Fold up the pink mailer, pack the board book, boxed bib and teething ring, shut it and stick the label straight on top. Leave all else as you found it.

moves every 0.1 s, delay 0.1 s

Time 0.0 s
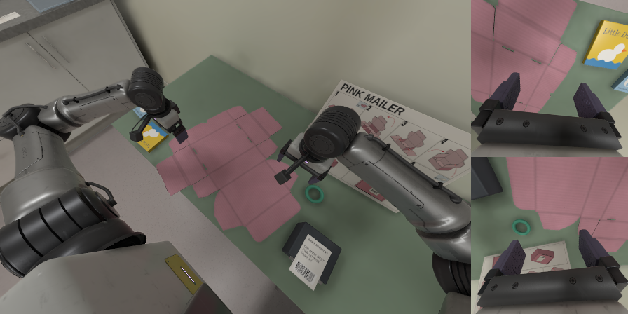C565 R546612296500600500424500565094e601577236 L447620333500600500424500565094e369591315 E540565

hold
E493499
E475496
E449491
E419486
E390482
E365478
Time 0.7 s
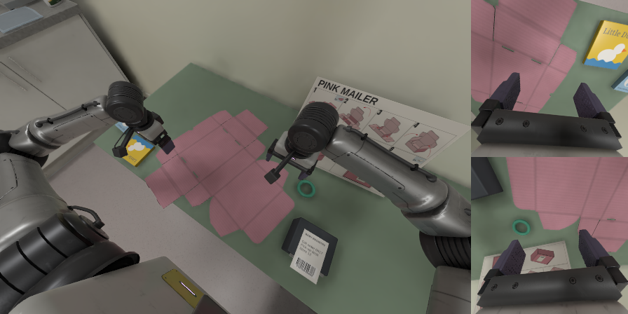C563 R536612302500600500414500551094e600578253 L431621322500600500414500550094e358591291 E531563

E347475
E335472
E331472
E333472
E344474
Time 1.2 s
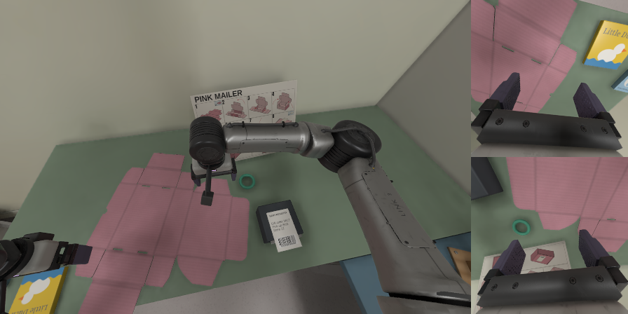C556 R480614306500600500404500474094e560579317 L393622245500600500404500473094e364593170 E485556

E361477
E385481
E413485
E445491
hold
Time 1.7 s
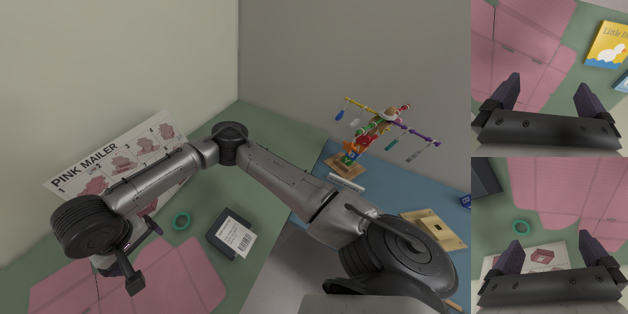C549 R440615273500600500445500417094e493581335 L415624170500600500445500416094e442595095 E444549

hold
hold
hold
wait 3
E507500
E523500
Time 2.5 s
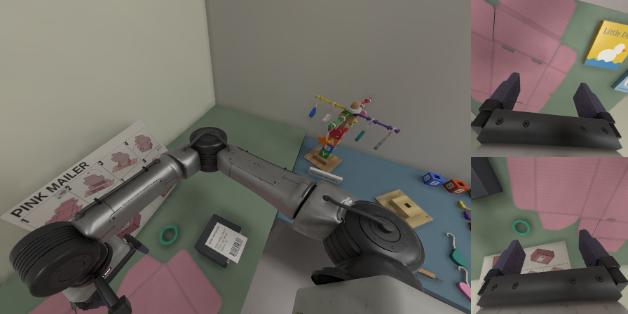C548 R437616267500600500453500412094e483581333 L422624162500600500454500411094e456595089 E438548

E547501
E573502
E599503
E623504
E643504
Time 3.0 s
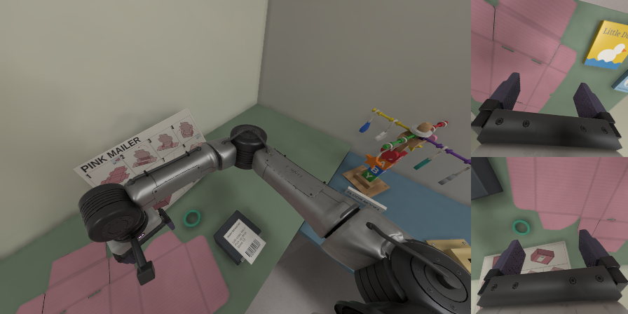C549 R450616286500600500427500431094e516581334 L402624191500600500427500431094e412595112 E457549

E659505
E671505
E678506
E679505
E674505
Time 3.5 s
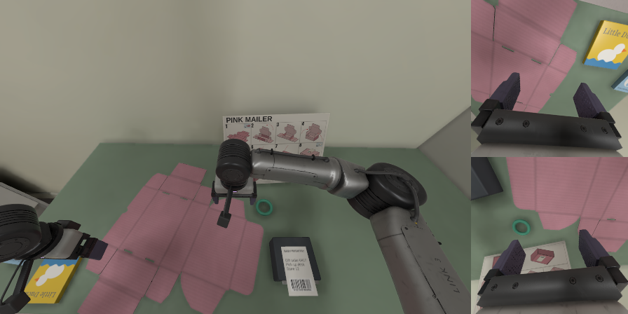C550 R508615308500600500401500512094e586581288 L404624284500600500401500512094e349594226 E507550

E666505
E652505
E634504
E612503
E587503
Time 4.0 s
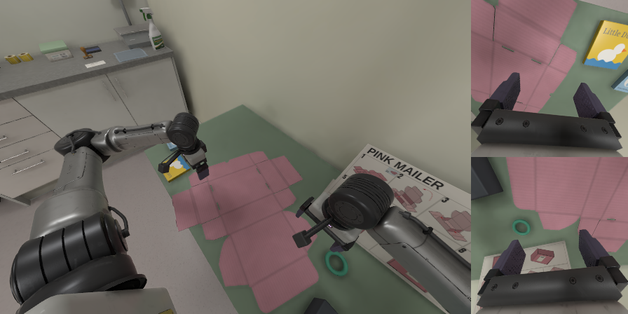C552 R559615280500600500442500582094e597580209 L472623341500600500442500581094e392594343 E555552

E559502
hold
hold
hold
hold
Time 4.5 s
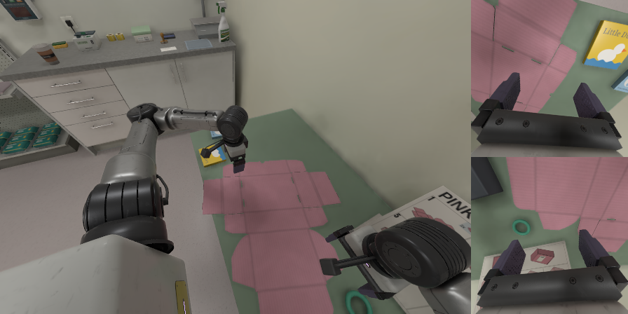C552 R568615264500600500465500594094e587580185 L500623345500600500465500594094e423594367 E570552

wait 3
R500499500 L500499500
R500494500e500494500 L500494500e500494500
R500486500e500486500 L500486500e500486500
R500479500e500480500 L500479500e500480500
R500475500e500477500 L500475500e501477501
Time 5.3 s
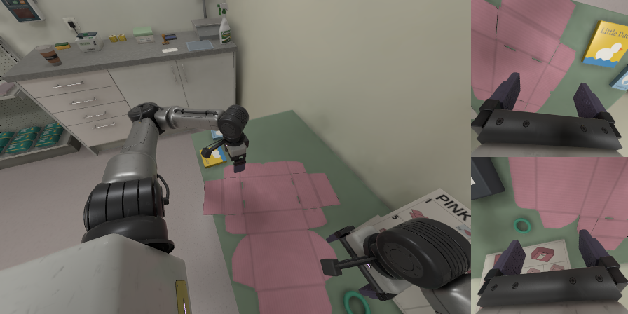C552 R568614264500600500465500594094e587581185 L500623345500600500465500594094e423595368 E570552

R500476500e500478500 L500476500e501478501
R500479500e500480500 L500480500e500480500
R500480500e500480500 L500480500e500480500
R500482500e500481500 L500482500e500481500
R500482500e500482500 L500482500e500482500
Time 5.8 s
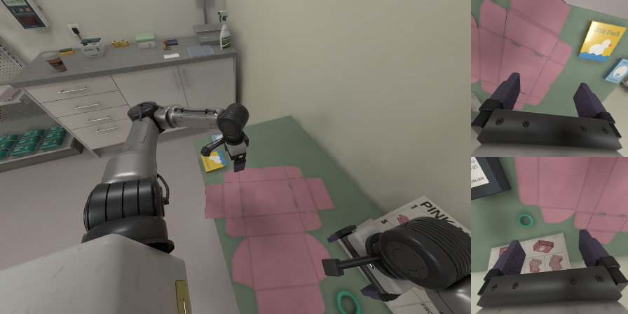C552 R568613264500600500465500594094e587580185 L500621345500600500465500594094e423594368 E570552

R500482500e500482500 L500482500e500482500
R500481500e500482500 L500481500e500482500
R500482500e500482500 L500482500e500482500
R500486500e500484500 L500486500e499484499
Re500490500 Le499490499
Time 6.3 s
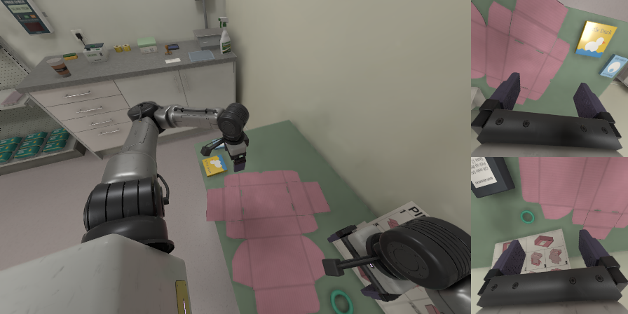C552 R568613264500600500465500594094e587580185 L500621345500600500465500594094e424594368 E570552

R500499500 L500499500
hold
hold
hold
hold
B501500504
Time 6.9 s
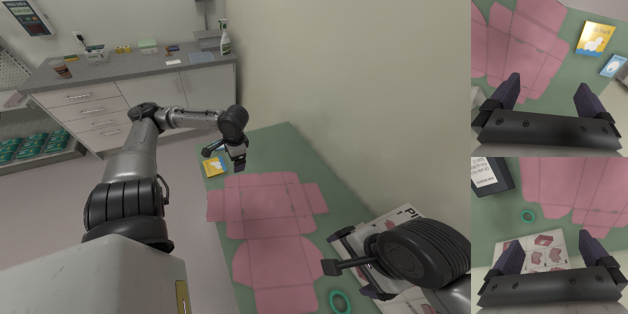C552 R568614264500600500465500594094e587579185 L500623345500600500465500594094e423593368 E570552

B502500511
B503500520
B504500529
B505500537
B506500545
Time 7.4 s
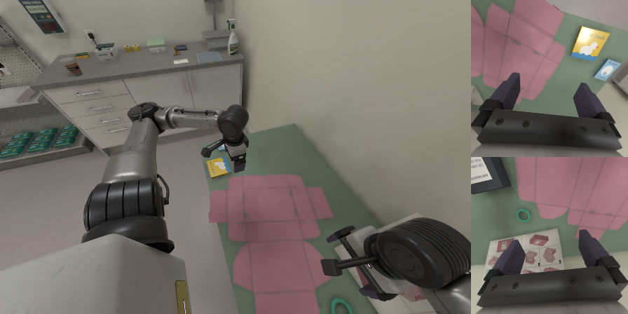C552 R568614264500600500465500594094e587579185 L500623345500600500465500594094e423593368 E570552

B507499552
B508499559
B509499565
B510498570
B510497574
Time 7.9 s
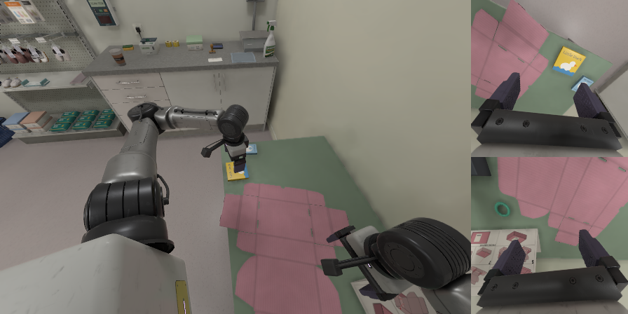C552 R568614264500600500465500594094e587579185 L500623345500600500465500594094e423594368 E570552

B510497578
B510496581
B509495583
B509495584
B508496583
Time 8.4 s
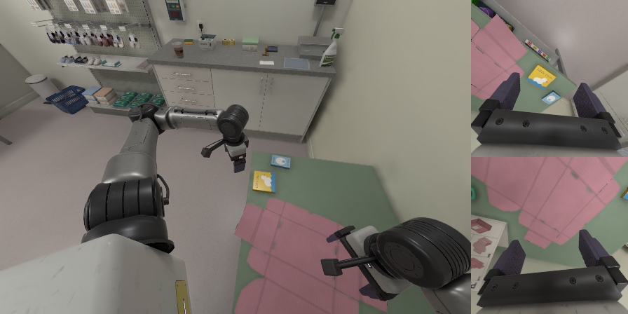C552 R568614264500600500465500594094e587579185 L500623345500600500465500594094e423594368 E570552

B507495583
B506495581
B506495578
B505495574
B504495570
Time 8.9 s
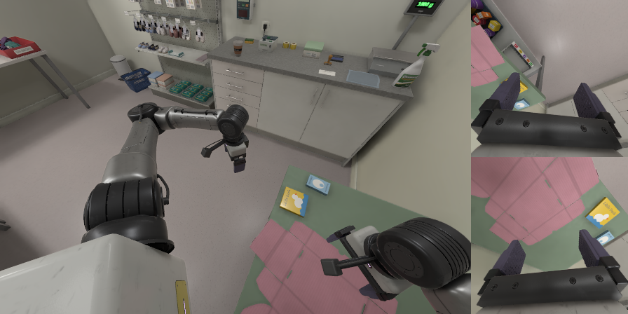C552 R568614264500600500465500594094e587579185 L500623345500600500465500594094e423594368 E570552

B503496565
B503496558
B502497551
B501498544
B501498537
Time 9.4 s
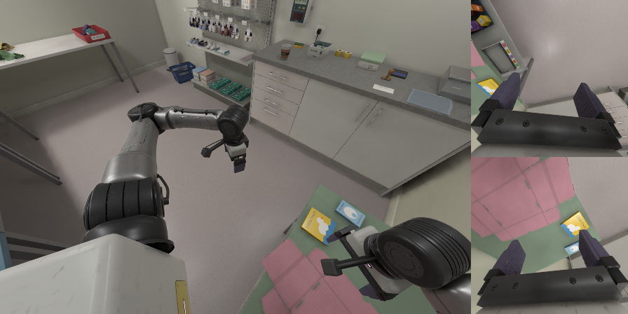C552 R568614264500600500465500594094e587579185 L500623345500600500465500594094e423594368 E570552

B501498528
B501499519
B500500511
hold
hold
